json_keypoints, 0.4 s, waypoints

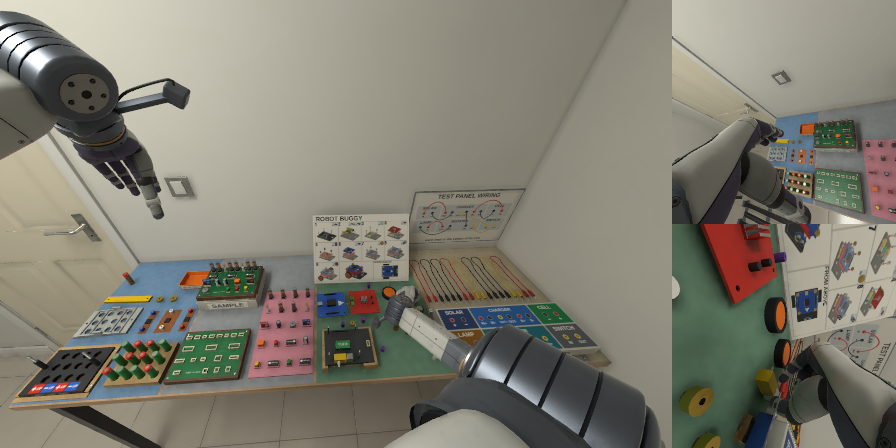R 355 -612 34, -36 -60 -71, 86 -52 0, 10, tips 15 29 125, 15 65 126, 6 43 74, -10 40 66, -21 39 59. L 614 -8 589, 0 0 -100, -100 0 0, 96, tips 15 12 123, 21 -106 124, 4 -106 125, -13 -107 122, -28 -104 102. Base. Camera 121 -53 788, 65 -50 -57, -61 -80 0
{"right": {"points": [398.7, -539.7, 119.2, 342.2, -604.4, 34.0, 368.2, -620.1, 34.1], "thumb": [15.5, 28.8, 124.6], "index": [15.4, 65.3, 125.9], "middle": [6.4, 43.1, 73.9], "ring": [-10.2, 40.3, 66.0], "little": [-21.1, 39.3, 59.2]}, "left": {"points": [614.1, -7.5, 708.9, 556.0, -7.6, 589.0, 672.0, -7.4, 588.9], "thumb": [15.1, 12.0, 123.1], "index": [21.1, -105.7, 124.2], "middle": [4.0, -106.2, 125.3], "ring": [-12.5, -106.9, 121.5], "little": [-28.1, -104.4, 102.2]}, "base": [0.0, 0.0, 0.000]}

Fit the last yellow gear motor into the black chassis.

{"right": {"points": [399.2, -539.5, 106.7, 346.6, -607.1, 22.1, 363.7, -617.5, 22.1], "thumb": [15.2, 32.1, 123.7], "index": [15.3, 59.0, 125.2], "middle": [6.4, 43.1, 73.8], "ring": [-10.2, 40.4, 65.9], "little": [-21.4, 39.3, 58.5]}, "left": {"points": [613.4, -7.4, 709.2, 555.4, -7.6, 589.2, 671.4, -7.5, 589.2]}, "base": [0.1, 0.1, 0.000]}
